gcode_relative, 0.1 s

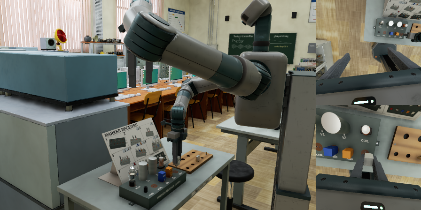R 422 -78 119, 0 -1 -100, -24 -97 1, 27. L 455 301 579, 0 0 -100, 0 -100 0, 128. Base. Camera 28 1200 709, 36 -91 -21, -93 -37 2

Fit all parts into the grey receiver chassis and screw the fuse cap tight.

T1 G91 G1 X-0.1 Y0.6 Z-3.1 A0.0 B0.0 C0.0 S14.9
